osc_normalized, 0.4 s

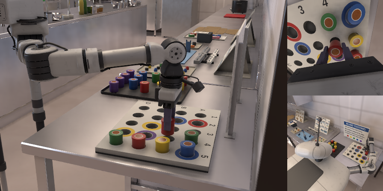R 815 -132 74, 0 0 -100, 2 -100 0, 42. Base. Camera 1018 -999 487, -29 89 -34, 95 32 2

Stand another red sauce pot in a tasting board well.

[0.010, 0.003, -0.122, 0.000, 0.000, 0.000, 0.43, 0.000, 0.000, 0.000]
